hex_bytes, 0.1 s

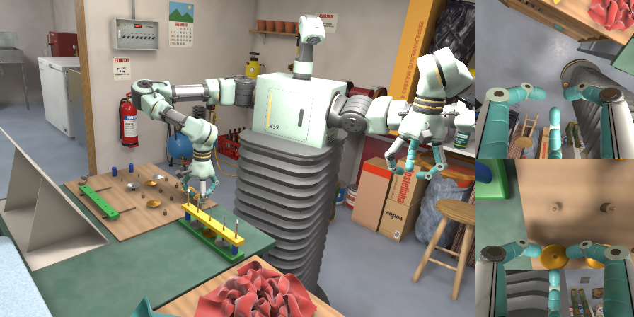R -87 567 1050, 0 100 0, -22 0 97, 40, tips 0 -30 133, 23 14 131, -24 13 132. L 423 291 726, 0 100 0, -99 0 -11, 31, tips 0 23 132, 20 -12 133, -20 -12 133. Base. Camera 1410, 3 36 93, 100 -8 0

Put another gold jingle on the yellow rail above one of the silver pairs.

8007FE78A800800800D53800800800800800800800800800800800800800800800C88800800800800800800800800800800800800
